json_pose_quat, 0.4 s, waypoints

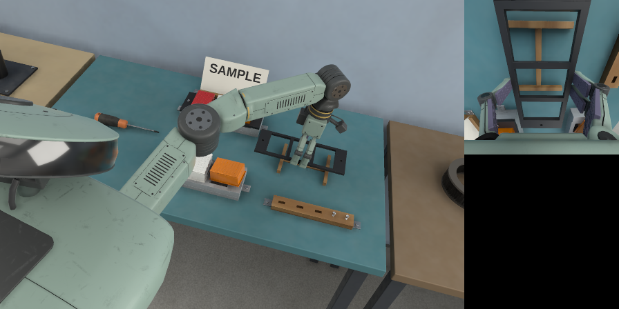R 850 -220 62, -3 10 -99, -98 -18 1, 99. Base. Camera -64 -344 894, 67 25 -70, 43 -90 10
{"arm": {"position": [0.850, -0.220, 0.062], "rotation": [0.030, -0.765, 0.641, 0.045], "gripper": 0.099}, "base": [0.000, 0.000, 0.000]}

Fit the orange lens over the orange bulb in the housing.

{"arm": {"position": [0.857, -0.228, 0.021], "rotation": [0.033, -0.763, 0.644, 0.040], "gripper": 0.090}}
